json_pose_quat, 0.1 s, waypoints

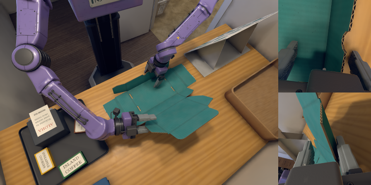R 664 -67 119, 30 93 -19, 59 -34 -73, 42. L 432 78 16, 2 -20 -98, -100 -1 -2, 94. Base. Camera 748 -216 713, -35 25 -90, 46 89 7
{"right": {"position": [0.664, -0.067, 0.119], "rotation": [0.552, -0.756, -0.161, -0.314], "gripper": 0.042}, "left": {"position": [0.432, 0.078, 0.016], "rotation": [0.065, 0.707, -0.700, 0.079], "gripper": 0.094}, "base": [0.000, 0.000, 0.000]}

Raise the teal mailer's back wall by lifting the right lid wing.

{"right": {"position": [0.632, -0.085, 0.149], "rotation": [0.505, -0.670, -0.391, -0.379], "gripper": 0.020}, "left": {"position": [0.429, 0.077, 0.007], "rotation": [0.078, 0.705, -0.701, 0.066]}}
